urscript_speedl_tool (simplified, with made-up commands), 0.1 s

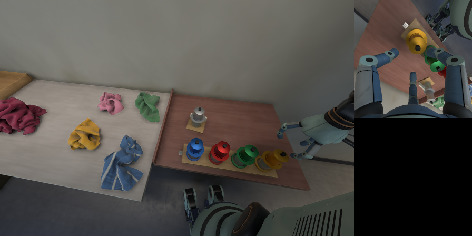R 432 410 183, 0 100 -1, -99 0 -10, 69, tips 0 -43 147, 36 21 147, -37 21 146. Base. Camera 1426, 0 80 60, 100 0 0

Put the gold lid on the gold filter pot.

speedl(in_tool([-0.086, -0.030, -0.028, 0.00, 0.00, 0.00]), a=5)
rq_move(130)
set_thumb([0.000, 0.000, 0.000])
set_index([0.000, 0.000, 0.000])
set_middle([0.000, 0.000, 0.000])
set_base([0.000, 0.000, 0.00])
